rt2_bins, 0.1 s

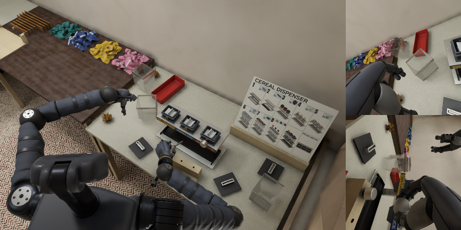R 485 -170 198, 64 -41 -65, 63 76 15, 26, tips 15 26 124, 25 66 125, 5 69 125, -10 42 56, -22 42 51. L 651 69 308, 0 1 -100, -100 3 0, 77, tips 15 -1 124, 24 -92 126, 6 -93 126, -10 -40 66, -22 -39 59. Base. Camera -195 -320 1337, 61 11 -78, 12 -99 -5

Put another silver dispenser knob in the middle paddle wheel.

0 129 129 127 117 122 135 225 128 128 128 127 127 127 128 128 128 128 129 127 128 128 128 128 128 128 128 128 128 52 128 128 128 128 128 128 128 128 128 128 128 128 128 128 128 128 128 128
